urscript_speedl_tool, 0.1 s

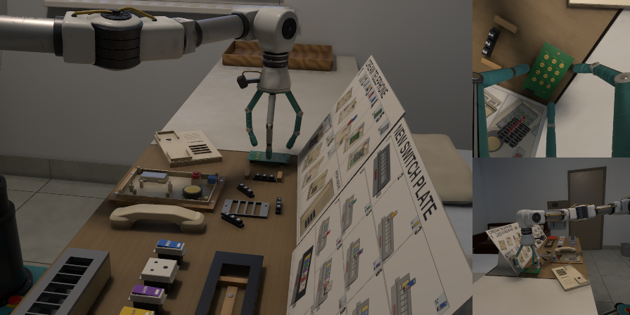R 95 480 1184, 0 100 0, 15 0 99, 83, tips 0 -48 199, 41 24 200, -42 24 199. Camera 1295, 1 40 92, 100 -2 0

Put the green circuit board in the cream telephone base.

speedl(in_tool([0.007, -0.007, 0.001, 0.00, 0.00, 0.00]), a=5)
rq_move(133)
set_thumb([0.000, 0.000, 0.000])
set_index([0.000, 0.000, 0.000])
set_middle([0.000, 0.000, 0.000])
